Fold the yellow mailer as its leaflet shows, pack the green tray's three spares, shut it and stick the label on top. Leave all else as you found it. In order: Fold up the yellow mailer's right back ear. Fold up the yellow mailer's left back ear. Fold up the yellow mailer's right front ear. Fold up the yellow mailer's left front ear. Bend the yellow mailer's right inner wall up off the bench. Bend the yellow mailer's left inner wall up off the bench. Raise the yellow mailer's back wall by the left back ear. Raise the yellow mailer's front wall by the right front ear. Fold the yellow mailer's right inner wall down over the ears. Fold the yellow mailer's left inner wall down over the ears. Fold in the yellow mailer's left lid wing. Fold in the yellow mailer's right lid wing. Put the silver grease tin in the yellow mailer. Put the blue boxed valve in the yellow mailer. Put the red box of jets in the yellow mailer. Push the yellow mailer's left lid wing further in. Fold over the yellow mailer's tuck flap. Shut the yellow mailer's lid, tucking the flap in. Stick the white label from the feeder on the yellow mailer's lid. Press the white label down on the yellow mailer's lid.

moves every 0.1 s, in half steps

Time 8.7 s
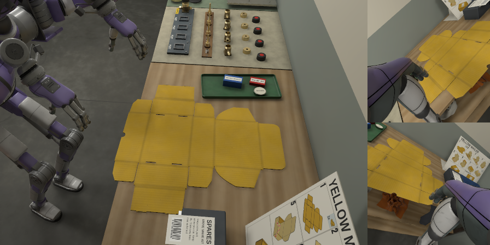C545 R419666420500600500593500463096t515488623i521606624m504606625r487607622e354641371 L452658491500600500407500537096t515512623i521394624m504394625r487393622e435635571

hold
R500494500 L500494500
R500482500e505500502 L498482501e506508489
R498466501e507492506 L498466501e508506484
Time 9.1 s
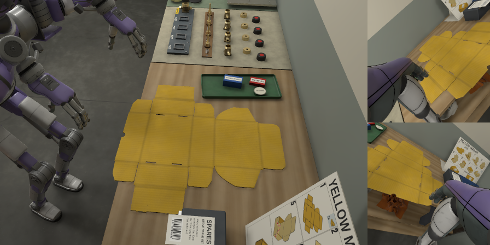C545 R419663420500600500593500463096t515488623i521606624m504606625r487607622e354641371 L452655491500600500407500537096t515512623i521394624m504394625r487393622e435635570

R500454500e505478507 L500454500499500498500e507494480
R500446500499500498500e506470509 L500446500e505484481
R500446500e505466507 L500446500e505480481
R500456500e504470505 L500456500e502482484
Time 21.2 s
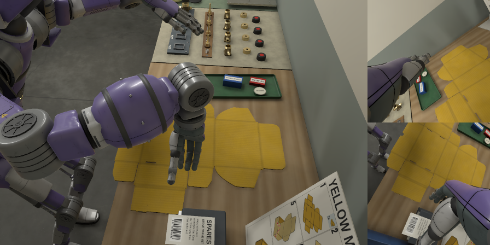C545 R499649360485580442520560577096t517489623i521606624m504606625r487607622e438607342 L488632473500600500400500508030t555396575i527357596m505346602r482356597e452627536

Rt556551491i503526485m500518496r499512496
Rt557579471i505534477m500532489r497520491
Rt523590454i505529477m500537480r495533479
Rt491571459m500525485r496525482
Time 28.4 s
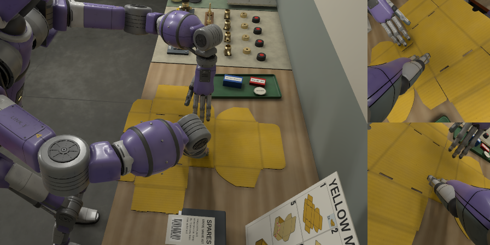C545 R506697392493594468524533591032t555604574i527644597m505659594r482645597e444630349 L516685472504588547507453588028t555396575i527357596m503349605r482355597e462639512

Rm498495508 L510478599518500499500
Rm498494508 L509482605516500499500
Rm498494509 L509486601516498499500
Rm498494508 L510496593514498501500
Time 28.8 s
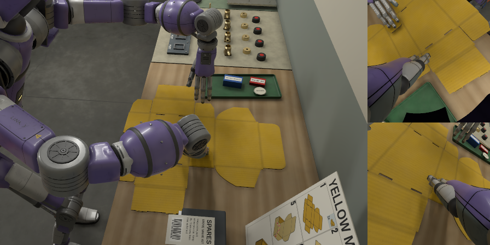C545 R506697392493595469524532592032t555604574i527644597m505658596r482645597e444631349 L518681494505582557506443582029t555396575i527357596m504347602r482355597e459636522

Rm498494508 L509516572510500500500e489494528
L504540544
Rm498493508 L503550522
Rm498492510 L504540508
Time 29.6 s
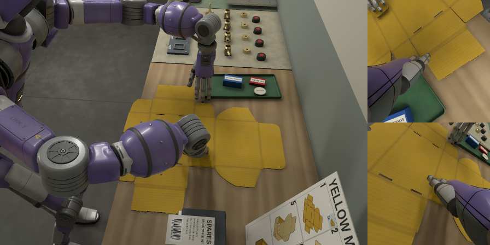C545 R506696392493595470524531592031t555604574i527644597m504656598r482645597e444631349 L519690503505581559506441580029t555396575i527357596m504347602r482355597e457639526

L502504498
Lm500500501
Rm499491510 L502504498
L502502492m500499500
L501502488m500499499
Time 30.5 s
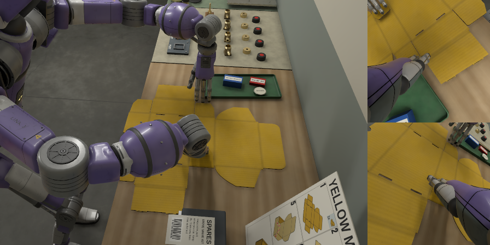C545 R506697392493595470524531592031t555604574i527644597m504656598r482645597e444631349 L519690500505580559506440580027t555396575i527357596m504352609r482355597e457639525

Rm499488513 L502498502492500502500m500493490
Rm499488513 L502494504484500503500m501492489
Rm499487514 L502490502476500503500m501492489
Rm499487514 L502492500470500503500m501492488
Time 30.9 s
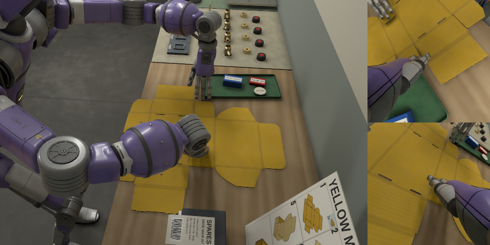C545 R506696393494595470524531592030t555604574i527644597m504655600r482645597e444631349 L519689501503586551506449586027t555396575i527357596m504352609r482355597e456639527

Rm499486514 L502496496466502502500m501491487
L502500490462502502500m501491486
Rm499487513 L501502484462500502500m501490485
Rm499487513 L499504478466500502500m500490484
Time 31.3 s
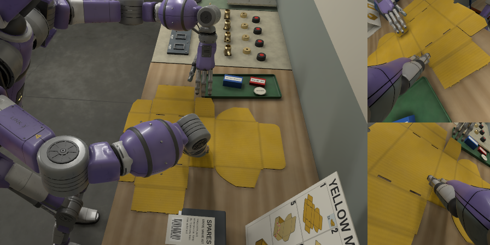C545 R506696393494595470524530592030t555604574i527644597m504654602r482645597e444631349 L519689500502596527506473596027t555396575i527357596m505352607r482355597e454641530

L499504470472502503500m500491487
Rm499487512 L500506462480502503500m499491488
Rm499488512 L498504458490502502500
L498502454e504500490
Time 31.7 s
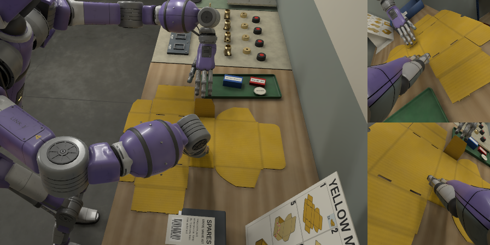C545 R506696393494595470524530592030t555604574i527644597m504654601r482645597e444631348 L518689493501599511507489599032t555396575i527357596m505341591r482355597e453644529

Rm499487513 L496502448506500500500m500499500
L497504442514500501500m500500502
L497508436522500499500m500502504
L499514436524500497500m500503506
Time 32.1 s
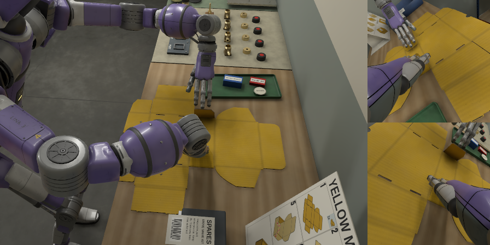C545 R506696393494595470524530592030t555604574i527644597m504654601r482645597e444631349 L517689481501598519507480598034t555396575i527357596m504338588r482356597e456643525

L498524446524500497500m500504508
L498528458522500499500m500505509
Rm500486513 L499524474516500501500
R494506492 L496506490510500500500m500504506
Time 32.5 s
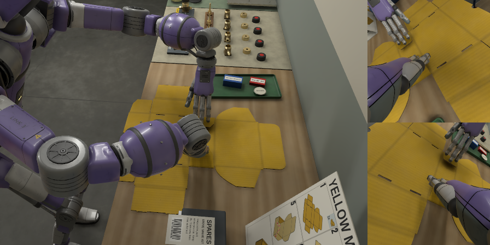C545 R506696393494595470524530592030t555604574i527644597m504654601r482645597e444631349 L516694472502594534507466594032t555396575i527357596m504342596r482355597e459644517

R484484489486500507500 L490480510508500498500m500505506
R472458489m500487512 L475456525506500498500m500506507
R460436492488500505500 L456442536508500500500m500506507
R446438502490496504500m501499500e481458473 L440450543510500500500e475478563
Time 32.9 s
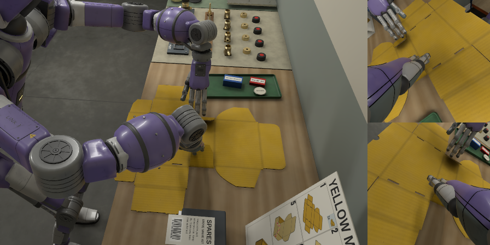C545 R501688391491593465523536590023t555604574i527644597m504641614r482644597e442626345 L511686477503592539507461592029t555396575i527357596m504348604r482355597e457641523

R425464515492494502500m501508493e475468469 L426470551512498501500m500500501
R411490526496494502500m501511490 L416488552512498501500m500498497
R402500532498492502500m500511490 L412494552512498501500
R398504533498490502500 L410496552512498501500m500497496
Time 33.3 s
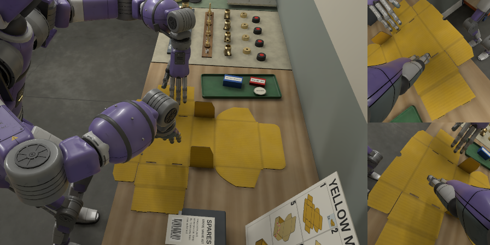C545 R483683395493592461518540590028t555604574i527644597m504650605r482644597e436622338 L494681488504588547505453588028t555396575i527357596m504349605r482356597e448639539

R396504535498490502500m500503497e479496481 L410496552514498503500m500497496
R400506535498492502500e485496487 L410496552514498503500m500497496
R410508532498492502500e490498492 L412496552514496501500m500498497
R431520523500494502500 L418502548512496501500
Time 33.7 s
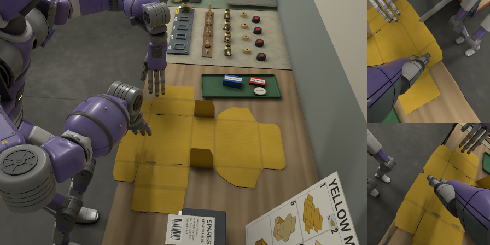C545 R464684402495591459512542590029t555604574i527644597m504653602r482644597e432622335 L477680498504584555504445584029t555396575i527357596m504349605r482356597e435636551

R457542514500496502500 L430514543510498502500
R482554507 L452530536506500502500
R496546502 L479544525
R500534500 L497546516502498500500
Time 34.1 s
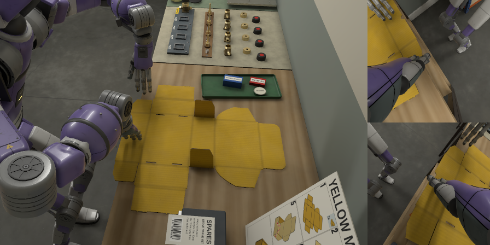C545 R456694404495591458510542590029t555604574i527644597m504653602r482645597e432626335 L464686507503580560503440580028t555396575i527357596m504349605r482356597e426635558

R500526500 L500536506
R500522498 L500522502
Lm500498497
R500516500m499498502 Lm500497496
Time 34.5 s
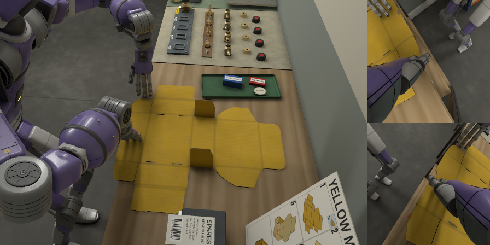C545 R456696404497592462511538592030t555604574i527644597m505655600r482644597e430628334 L464690508503580559502440580028t555396575i527357596m504350606r482356597e424636558

Rm499498503 Lm500497495
Lm500496494
Rm499497504 L502504500m500496494
L504502494504502502500m500496493
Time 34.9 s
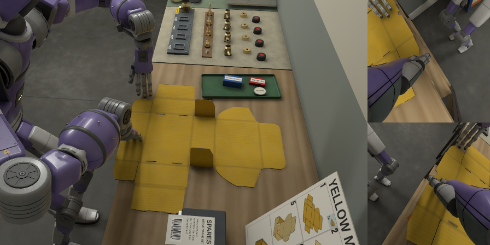C545 R456697405497593463511537592031t555604574i527644597m505656600r482644597e430628333 L464690508503581559502441581028t555396575i527357596m504349606r482356597e424636559

Rm499496504 L507500488m500496493
L505502484m500496492
Rm498496505 L503502484
L501502488m499495491
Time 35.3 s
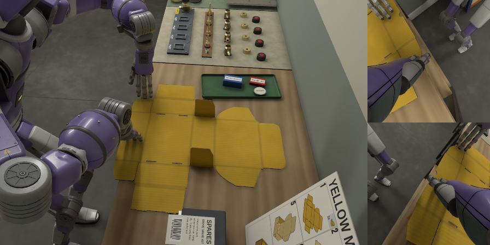C545 R456697405497593463510537592030t555604574i527644597m505655600r482644597e430628333 L464690506503580559503441580027t555396575i527357596m505351606r482356597e427637557

Rm498496505 L500502492m499492489
Rm499495506 L500498496494502502500m499490488
L502494500484502501500m499489487
Rm498495506 L502490502478500501500m500489489
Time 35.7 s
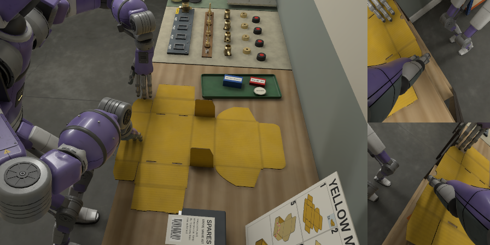C545 R456697405497593463510537592030t555604574i527644597m505655601r482645597e430628333 L464690505502583555504445583030t555396575i527357596m504345598r482356597e425637558

L502490504474500501500m500496497
L502496504468500501500m500500502
L500500502464500502500m500502504
L500502496464500502500m500504506
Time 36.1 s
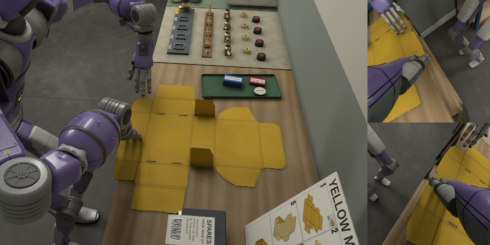C545 R456697405497593463510537592030t555604574i527644597m504655601r482644597e430628333 L464689505502594535505465594032t555396575i527357596m504342595r482355597e417633563

L501502488468500503500m500505507
L503502482472500501500
L501502476476500501500
Rm498494506 L499500468484500501500
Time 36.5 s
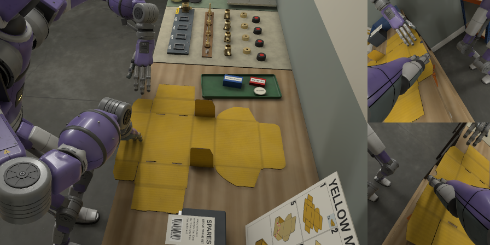C545 R456697405497593463510537592030t555604574i527644597m504655601r482644597e430628333 L464689500501599514505485599030t555396575i527357596m504347602r482355597e413631564

L498500462
Rm499494506 L496500454502500500500
Rm499493507 L496502446510500498500e541518482
L497506440518500499500
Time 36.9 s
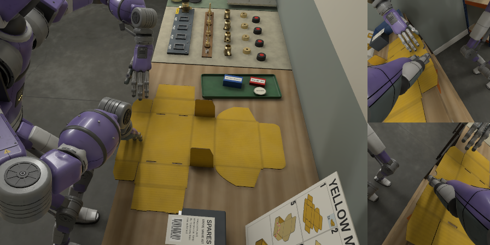C545 R456697405497593463510537592030t555604574i527644597m504654601r482645597e430628333 L463689490501599515505485599030t555396575i527357596m504347602r482356597e418635562

L497510438522500499500
Rm499492508 L497518440522500499500
Rm499493507 L496524450522500499500
L497522468518500499500
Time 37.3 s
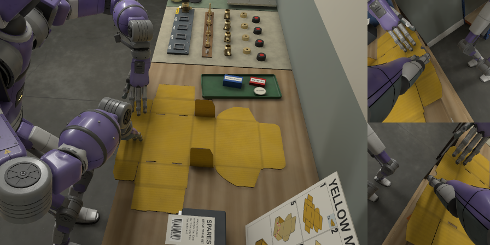C545 R456697405497593463510537592030t555604574i527644597m504654601r482644597e430628334 L462692479501595531504469595030t555396575i527357596m504347602r482355597e432642552

R500508496m499494507 L501518482512500499500
R498490496 L502518492
R498468492486500503500 L500518498
R499448474484502503500m499493507e502462498 L498518500
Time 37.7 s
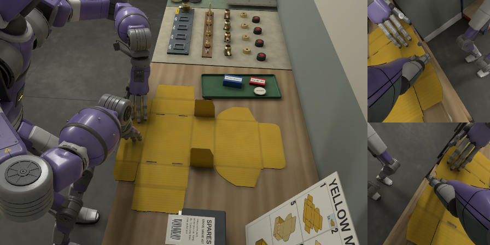C545 R456693404496592460510540591027t555604574i527644597m504649606r482644597e431627334 L462696477502593536504464593030t555396575i527357596m504347602r482355597e436645549

R498442452484502503500m500501499 L500514502
R495454426484502501500m501505495 L500512502
R492474408484500501500 Lm501501501
R493482394484500503500
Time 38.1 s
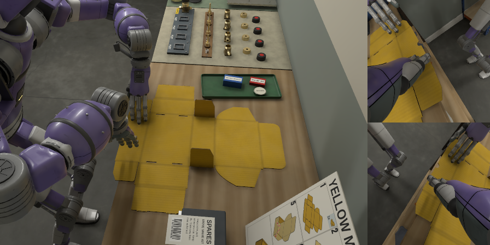C545 R455684389495587450510550586029t555604574i527644597m504652603r482645597e423621328 L462697477502594534504466594030t555396575i527357596m504346601r482355597e434645550

R493484394484500503500
R494492404486500501500m500501499 L498506500m500502502
R494504416488500501500e451496480
R497530442492500502500
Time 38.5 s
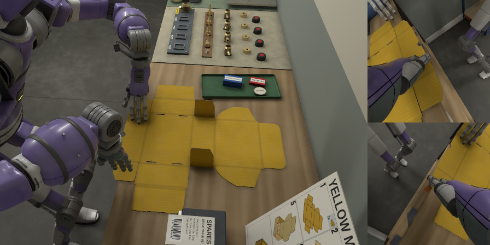C545 R453682370494582443509558581029t555604574i527644597m504653602r482645597e409620321 L462697477502594534504466594030t555396575i527357596m504346601r482355597e434645550

R499548468 Lm500502503
R499546486
R500530496
R500514500
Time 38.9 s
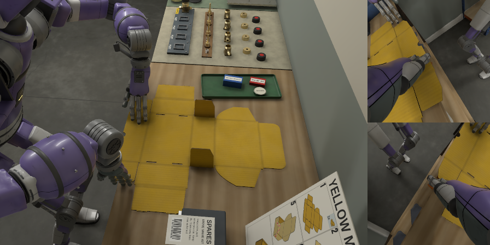C545 R453690363493580441509560580030t555604574i527644597m504654602r482645597e407623321 L462697477502594533504466594030t555396575i527357596m504346602r482355597e434645550

R500506500
hold
hold
R500502508 L500512502m501502502
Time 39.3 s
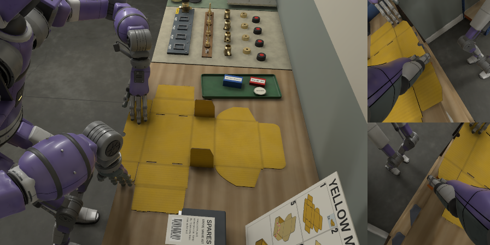C545 R453691363494581442509558581029t555604574i527644597m504653602r482645597e407623320 L462697476502594533504467594030t555396575i527357596m504346602r482355597e434645550

R501502516 L500516502
R501502518
R501502516 L498514502m500503503
R501502512
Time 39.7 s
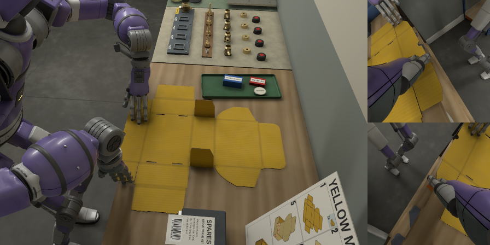C545 R453690366493581442510559580028t555604574i527644597m504650605r482645597e409623321 L462698477503595532504468595030t555396575i527357596m505346601r482355597e434645550

R502504508m500504496 Lm500503504
R502504506496498502500 Lm500504505
hold
Rm501507491
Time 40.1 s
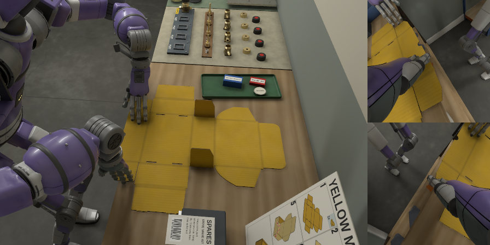C545 R453690367494581441509559580027t555604574i527644597m504648608r482645597e410623321 L462698477503595532504468595030t555396575i527357596m505346601r482355597e433645550

Rm501508490
R500506502498500502500m501509489
R500500500506500500500m501508491
R500494498512498501500m501508491
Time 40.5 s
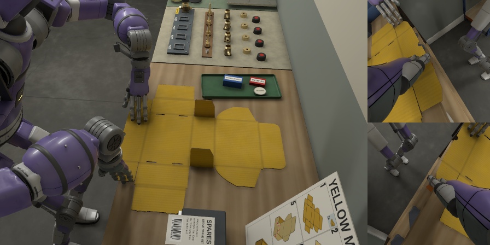C545 R453690367493582443510557581027t555604574i527644597m504649606r482645597e408623321 L462698476503595532504468595030t555396575i527357596m505346601r482355597e433645550

R502490498520498499500m501509490
R502490498526500497500m501509489
R500494502532500497500m501510487 Lm499504505
R500498506538498496500m501511487
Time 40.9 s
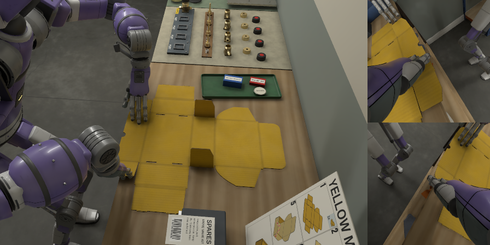C545 R453689366495590458510543590027t555604574i527644597m504648607r482645597e400623318 L462698476503595532504468595030t555396575i527357596m505346601r482355597e433645550

R501502512538498496500m501513484
R501502516534498496500m501514483
R503500512520500497500
hold
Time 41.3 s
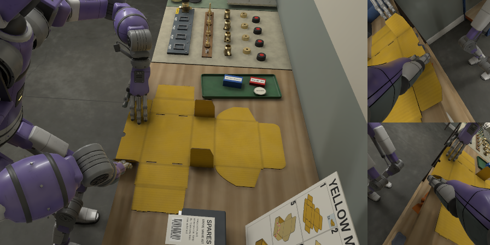C545 R453689369498598479511521597032t555604574i527644597m505659595r482645597e394624317 L462698477503595531504469595030t555396575i527357596m504346601r482355597e433645550

R502500500502500500500m500503496
Rm499502497
Rm499501498
Rm499500499
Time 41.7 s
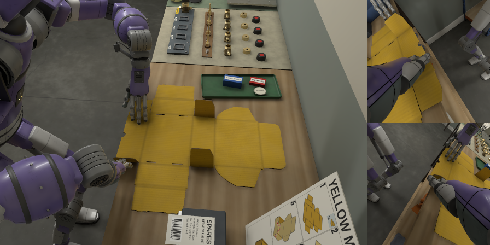C545 R453689369498598479511521597033t555604574i527644597m505660593r482645597e394624317 L462698477503595531504468595030t555396575i527357596m504346602r482355597e433645550

R500500502502500500500m499499500
R501502512510500498500m499501498
R503502524518500499500m500500499
R505498532516500499500m500499501
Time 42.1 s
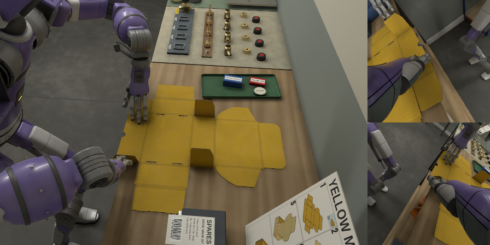C545 R453690372498599486511514598032t555604574i527644597m504659594r482645597e393624317 L462698477503595531504468595030t555396575i527357596m504346602r482355597e433645550

R504496540m500499502
R504500550498500500500m500499502
R506504554488500501500m500499502e552492510
R505506560482500503500e571490519
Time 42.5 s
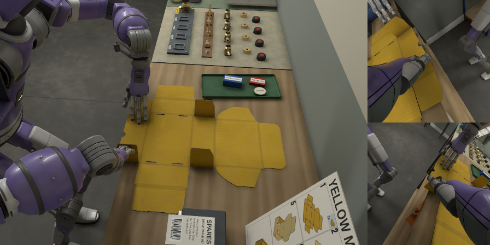C545 R454689380499599487511513599031t555604574i527644597m504657597r482645597e400624318 L462698477503595531504468595030t555396575i527357596m504346602r482355597e433645550

R507510562478500503500m500499501e581494526 L500508502m500505505
R505520556478500503500m500499502e581502532 L500494502
R504524546480500501500m500498503 L500476506512500503500
R503522530484500501500m500498503 L499464520516500501500
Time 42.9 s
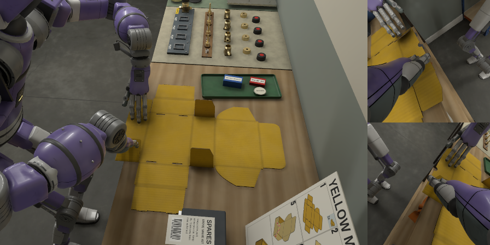C545 R455693393496595469511531595031t555604574i527644597m504656599r482645597e417624325 L462696477502594534504466594028t555396575i527357596m504350605r482355597e434645550

R501516516490500502500m500496505 L500458538518500501500m500499499
R500518508 L503452558522498499500m500496496
R500518502498500500500 L505452570526498499500e489460522
R498520498m500497503 L506460582526500499500
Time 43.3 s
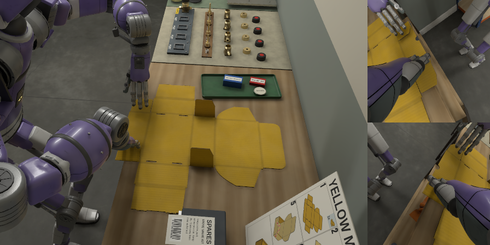C545 R455695396496594466511534593030t555604574i527644597m505654601r482645597e421625327 L463685489502588548503452588029t555396575i527357596m504348603r482355597e434638553

R498522498m500497504 L506472586522500501500
R498520498 L507492576518500501500
Rm500494507 L507512560512500501500
Rm500494507 L504534538508500500500
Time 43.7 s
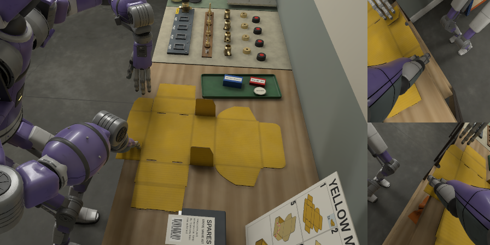C545 R455697396497595469511531594031t555604574i527644597m505657597r482645597e420626326 L464683506502581559503441581029t555396575i527357596m504347602r482355597e427633558

R500512498m499494508 L503544520
Rm500492509 L502538508
Rm499490511 L500526504
Rm499490511
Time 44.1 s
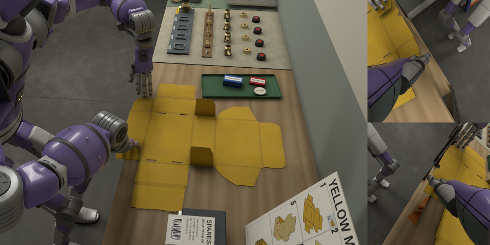C545 R455697396497595469511531595031t555604574i527644597m505657598r482645597e420626326 L464689509503580560503440580030t555396575i527357596m505347602r482355597e425635559

Rm499490511 L500510500
Rm499490511
Rm499489512
L502506500m499499499
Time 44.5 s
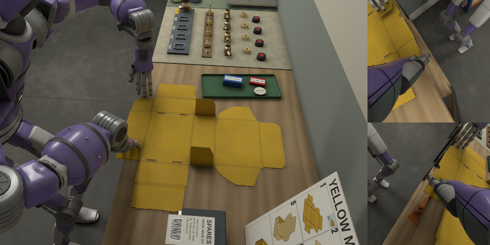C545 R455697396498595470511531595031t555604574i527644597m504656598r482645597e420626326 L464690509503581558503442581029t555396575i527357596m505347603r482355597e424635559

Rm499488513 L506502506
L509498512506502500500
Rm499487514 L510502510504502500500m498500500
Rm499486514 L504506500m500501500
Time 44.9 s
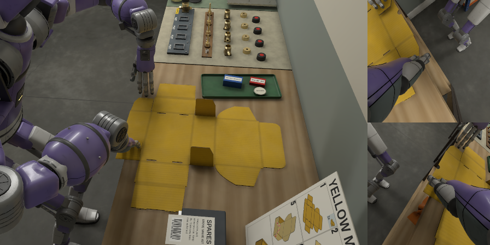C545 R455697396498595470511530595030t555604574i527644597m504656599r482645597e420626326 L465690510503580560504440580030t555396575i527357596m504346601r482355597e424635559

Rm499486514 L501506488
Rm499486514 L499502480
Rm499486514 L499502478m501500501
Rm499485514 L499502482m501501501
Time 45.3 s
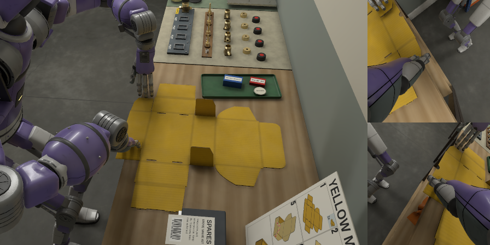C545 R455697396498595470511530595030t555604574i527644597m504655600r482645597e420626326 L465690507503580559503441580027t555396575i527357596m504351607r482355597e426636558

L499504488
Rm499485515 L500506492m500495495
Rm499485515 L500506494m500492492
Lm500490490
Rm499484515 Lm499491491
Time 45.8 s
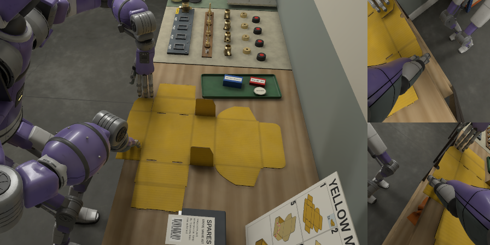C545 R455697397498595470511530595030t555604574i527644597m504654601r482645597e420626326 L465690506503581559503441581026t555396575i527357596m505354609r482355597e427636557

Lm499490490
L498504496502502502500
L498500500496502502500m499490489
Rm499484515 L500496502486502501500m500489487
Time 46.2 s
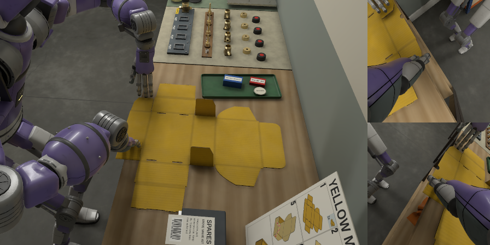C545 R456697397498595470511530595030t555604574i527644597m505654601r482645597e420626326 L465690507503582557504443582027t555396575i527357596m503352609r482355597e426636558

L500490502478500503500m501489486
L500490502472500503500m501488485
Rm499484515 L500494498466502502500
L500498492462502502500m501488484
